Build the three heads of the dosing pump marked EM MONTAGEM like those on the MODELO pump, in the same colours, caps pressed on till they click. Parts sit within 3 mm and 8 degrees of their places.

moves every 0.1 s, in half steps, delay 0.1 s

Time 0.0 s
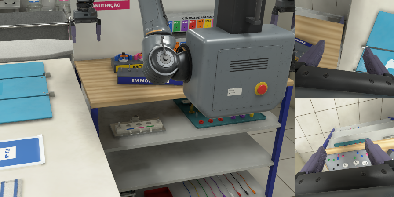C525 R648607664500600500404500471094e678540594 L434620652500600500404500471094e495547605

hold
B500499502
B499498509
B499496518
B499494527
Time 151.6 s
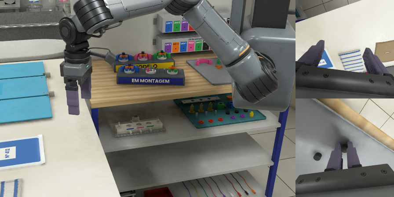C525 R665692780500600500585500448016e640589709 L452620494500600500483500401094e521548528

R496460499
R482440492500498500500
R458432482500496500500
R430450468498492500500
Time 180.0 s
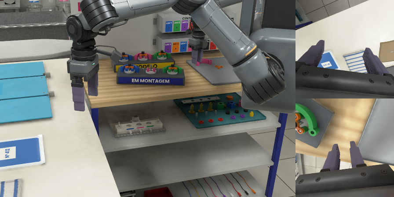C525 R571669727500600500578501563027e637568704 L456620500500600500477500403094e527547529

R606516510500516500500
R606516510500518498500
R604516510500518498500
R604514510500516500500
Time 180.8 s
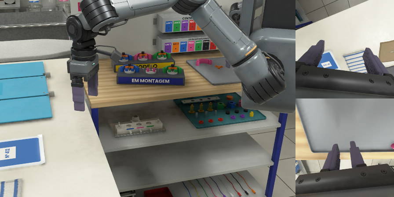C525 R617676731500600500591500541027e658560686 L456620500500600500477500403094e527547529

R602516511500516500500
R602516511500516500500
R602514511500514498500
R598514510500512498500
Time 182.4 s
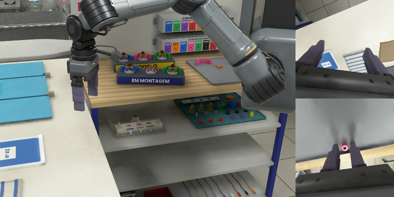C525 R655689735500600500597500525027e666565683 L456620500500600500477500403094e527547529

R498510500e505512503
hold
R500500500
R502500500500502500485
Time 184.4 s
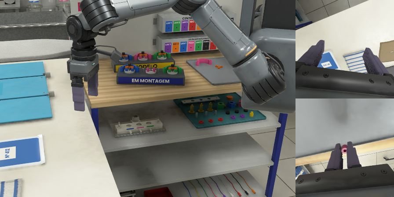C525 R640676734500600500598500522015e663558679 L456620500500600500477500403094e527547529

R395486494500506500500e480508528
R395486494500506500500e479512532
R396486496500506500500
R395488494500504500500
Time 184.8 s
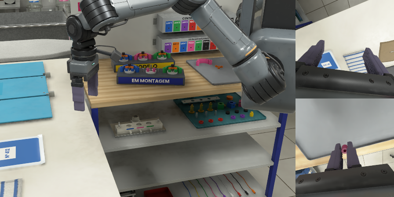C525 R617673733500600500599500517015e658560686 L456620500500600500477500403094e527547529

R395486494500504500500
R396486496500506500500
R396486496500506502500
R395486494500506502500
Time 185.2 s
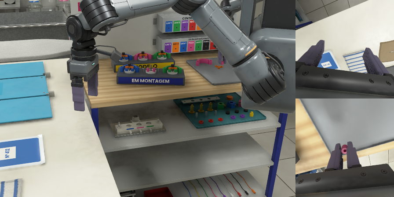C525 R594669732500600500599500513015e649563696 L456620500500600500477500403094e527547529

R395486494500506500500
R393488494500506500500
R395488494500504500500
R398490495500504500500
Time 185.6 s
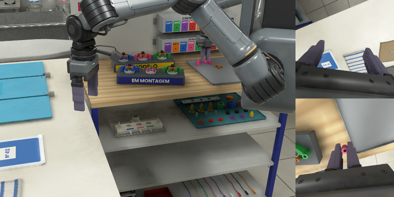C525 R571666731500600500600500509015e635571706 L456620500500600500477500403094e527547529

R398492497500506500500
R404494496
R412496496500504502500e419488504
R410498496500506502500e410460488
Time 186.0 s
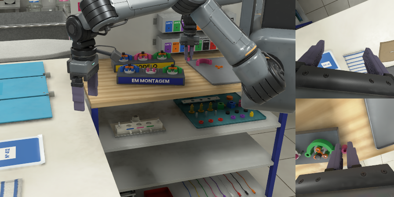C525 R550665730501600500600499505015e618575711 L456620500500600500477500403094e527547529

R401498494500506502500e398462481
R393500492500504502500e393476478
R391500493500504500500e393492476
R393500494500504500500e397504475
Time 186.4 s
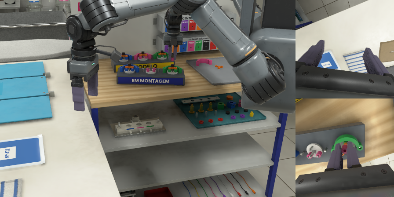C525 R527665729501600500600499501015e594569706 L456620500500600500477500403094e527547529

R395500494500504502500
R410500494500504502500
R435500496
R462500497
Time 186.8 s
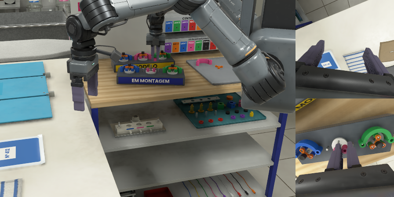C525 R508665727500600500600500498015e575571700 L456620500500600500477500403094e527547529

R485500500
hold
hold
R500514500
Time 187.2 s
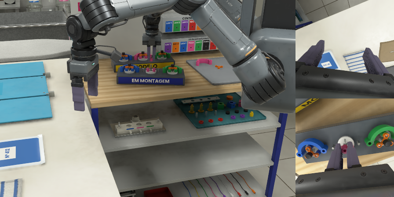C525 R506665727500600500600500498015e573571699 L456620500500600500477500403094e527547529

R500528500
R502532500
R502528500
R500524500
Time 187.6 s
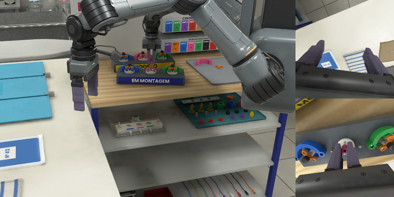C525 R506671727500600500600500498015e572574700 L456620500500600500477500403094e527547529

R500524500
R502526500
R500524500500500500510
R500514500500500500506
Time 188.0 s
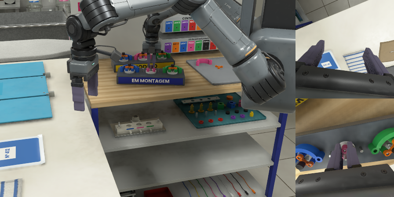C525 R506677727500600500600500498015e571577701 L456620500500600500477500403094e527547529

R500504500
hold
hold
hold
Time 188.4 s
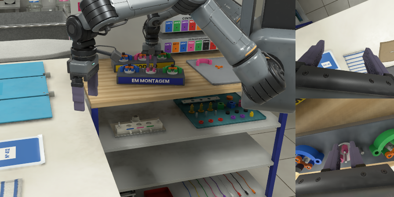C525 R506677727500600500600500498021e571577701 L456620500500600500477500403094e527547529

hold
hold
R500482500
R502462501
R510440506
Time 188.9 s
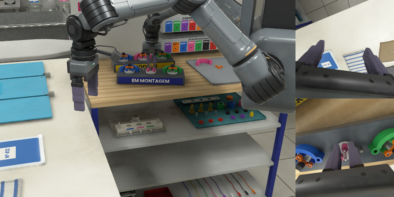C525 R506673727500600500600500498021e572575700 L456620500500600500477500403094e527547529

R521432511500498500531
R552456526500494500500
R583492541500492498500
R596508545500492498500
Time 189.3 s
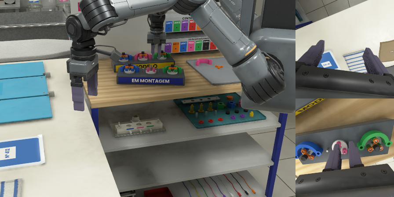C525 R517664733500600500600500502034e583569703 L456620500500600500477500403094e527547529

R598508545500492500500e585510534
R596508545500492500500
R597510547500492500500
R594510546500490500500
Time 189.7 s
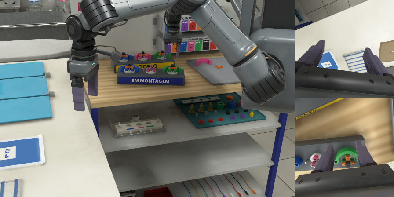C525 R539666743500600500600500508052e602572709 L456620500500600500477500403094e527547529

R594514544500490498500
R594518544500492498500
R594520546500492500500
R594522546500492500500
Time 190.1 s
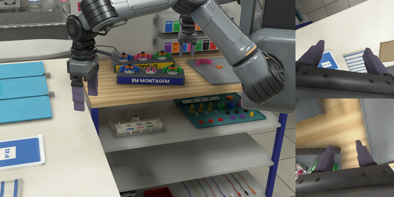C525 R559670753500600500599501515052e617576711 L456620500500600500477500403094e527547529

R594522544502492500500
R592522545502490500500
R592524545500490498500
R594524546500492498500
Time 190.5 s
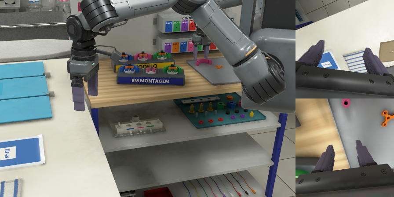C525 R580675763500600500597500522052e627578711 L456620500500600500477500403094e527547529

R594522544500492500500
R594522544502492500500
R588522544502494500500
R566516533
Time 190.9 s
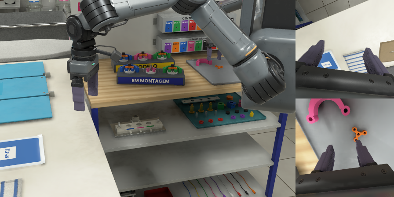C525 R600680772500600500596500528052e631578710 L456620500500600500477500403094e527547529

R542510520500498500500
R521506511
hold
hold
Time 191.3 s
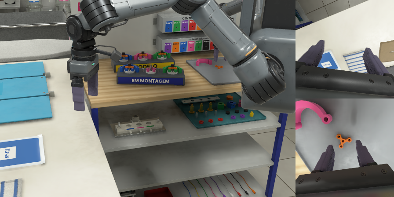C525 R606682775500600500596500529052e632579710 L456620500500600500477500403094e527547529

hold
R500512500
R500526500
R500538498
R498540500
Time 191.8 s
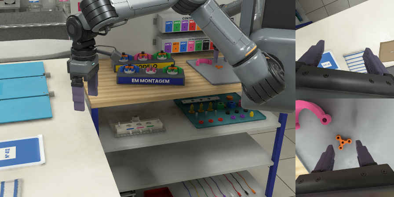C525 R606685775500600500596500529052e632582711 L456620500500600500477500403094e527547529

R498534500
R500524500
hold
hold
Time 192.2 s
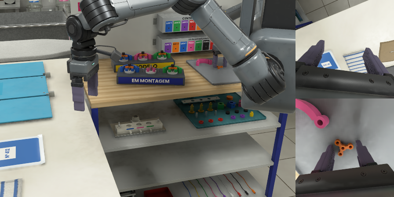C525 R606692775500600500596500529052e631586713 L456620500500600500477500403094e527547529

R500500500500500500484
hold
hold
hold
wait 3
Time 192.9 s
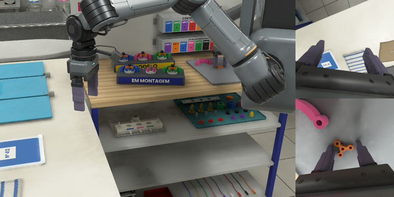C525 R606692775500600500596500529046e631586713 L456620500500600500477500403094e527547529

hold
hold
R500500500500500500496
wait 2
R500482500
R498462499
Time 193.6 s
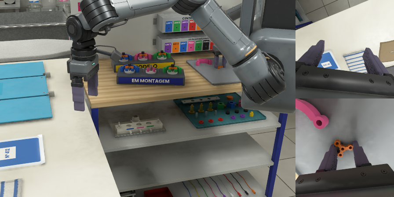C525 R606691775500600500596500529039e631585712 L456620500500600500477500403094e527547529

R484440494500502500500
R467428484500508500500
R440442468500514500500
R418466455500520500500
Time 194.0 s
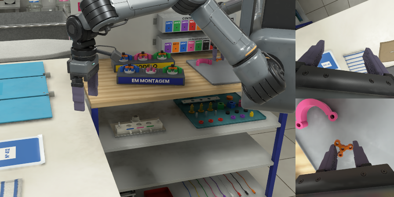C525 R599677771500600500597500523039e632577709 L456620500500600500477500403094e527547529

R408478449498524500500
R408480449498524500500
R409480451500524500500
R409480451500522500500
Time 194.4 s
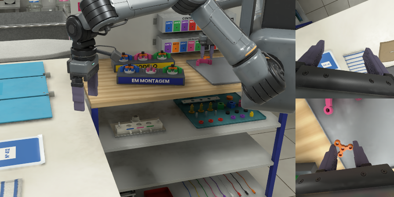C525 R579672760500600500600500505039e628577710 L456620500500600500477500403094e527547529

R409480451498522500500e463504508
R409480451498524500500e449484501
R409482451500524500500e442480498
R407486450500524500500
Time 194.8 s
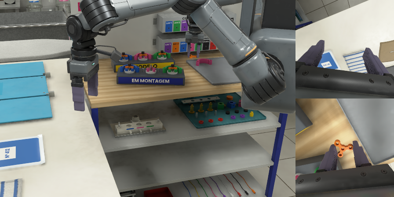C525 R559668750500600500599500487039e618576711 L456620500500600500477500403094e527547529

R407488450500524500500
R407492450500522502500
R407496450499522502500
R407498450498524500500
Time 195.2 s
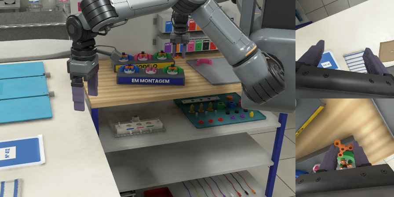C525 R538667738500600500595500470039e603573710 L456620500500600500477500403094e527547529

R407498450500524500500
R407500450500522502500
R409500451500520502500
R414500454500518500500
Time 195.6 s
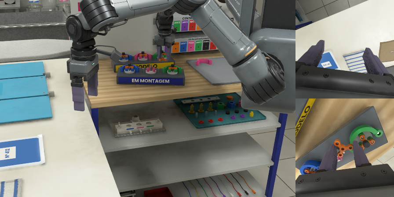C525 R517667727500600500589500454039e585572704 L456620500500600500477500403094e527547529

R433500464500512500500e443508480
R455500477499506502500
R481500490
R495498497500500500500
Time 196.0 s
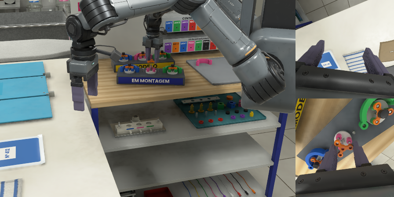C525 R507667721500600500586500448039e576573701 L456620500500600500477500403094e527547529

hold
hold
R502514500
R502526500500502500500
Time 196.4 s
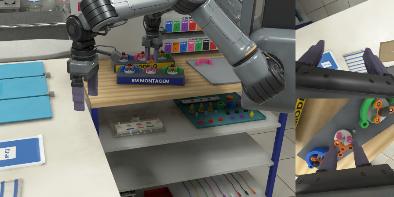C525 R507667721500600500586500449039e575573701 L456620500500600500477500403094e527547529

R500528500
R500526500
R500524500
R500518500500500500510
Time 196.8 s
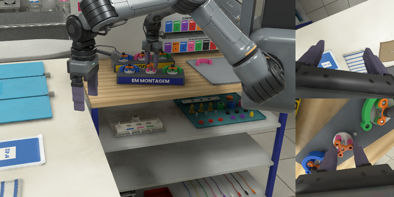C525 R507673721500600500585500448039e575575702 L456620500500600500477500403094e527547529

R500510500500500500508
hold
hold
hold
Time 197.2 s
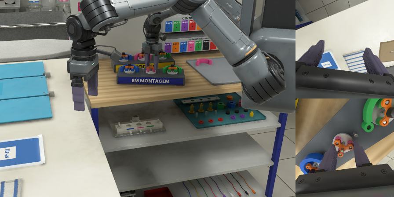C525 R507675721500600500585500448048e574576702 L456620500500600500477500403094e527547529

hold
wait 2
R500480500
R504460501
R523452511500498500500
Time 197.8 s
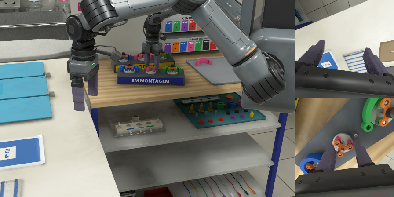C525 R507673721500600500585500448047e575576702 L456620500500600500477500403094e527547529

R549456522500498500481
R575474536500496500500
R594496544500494500500
R600506544500494500500
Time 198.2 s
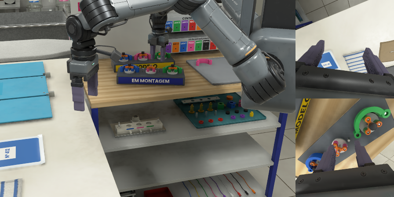C525 R519664727500600500587500450047e591572707 L456620500500600500477500403094e527547529

R600508544500494500500
R601508546501494498500e583512518
R599508547501496498500e576500505
R598508545500496500500e572496500
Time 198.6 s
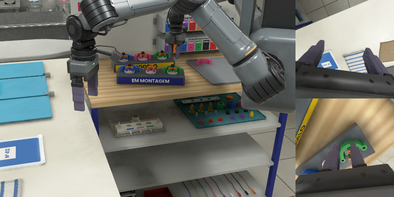C525 R542666737500600500589500454028e610574711 L456620500500600500477500403094e527547529

R601508546500494500500
R601510546500494498500
R598514545500496498500
R598514545500496500500
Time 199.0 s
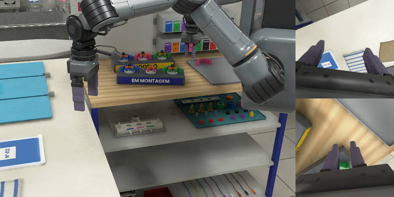C525 R563668748500600499591500458028e626576710 L456620500500600500477500403094e527547529

R601516546502494500500
R601516546501494498500
R601516546500496498500
R599514547500496500500
